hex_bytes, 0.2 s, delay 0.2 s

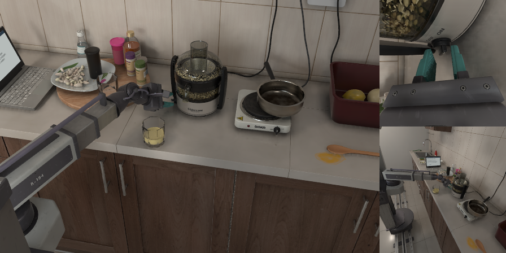R -80 954 1329, 72 50 48, 9 62 -78, 30. Base. Camera 1892, 0 63 77, 100 0 0

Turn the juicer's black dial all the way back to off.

804801804800800800FFF800800800
